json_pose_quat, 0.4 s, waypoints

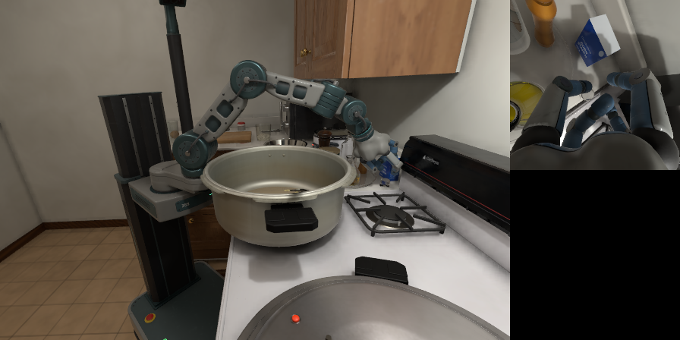R 647 466 982, 28 57 -77, 92 -40 3, 33, tips 0 -20 158, 41 0 158, 0 32 157, 21 0 116. Camera 875 -348 1276, -67 65 -35, 71 71 -5
{"arm": {"position": [0.647, 0.466, 0.982], "rotation": [0.171, -0.785, -0.519, -0.290], "gripper": 0.033, "thumb": [0.000, -0.020, 0.158], "index": [0.041, 0.000, 0.158], "middle": [0.000, 0.032, 0.157], "ring": [0.021, 0.000, 0.116]}}

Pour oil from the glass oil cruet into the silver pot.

{"arm": {"position": [0.645, 0.465, 0.983], "rotation": [0.171, -0.785, -0.520, -0.289], "gripper": 0.035, "thumb": [0.000, -0.026, 0.158], "index": [0.036, 0.000, 0.158], "ring": [0.012, 0.000, 0.128]}}
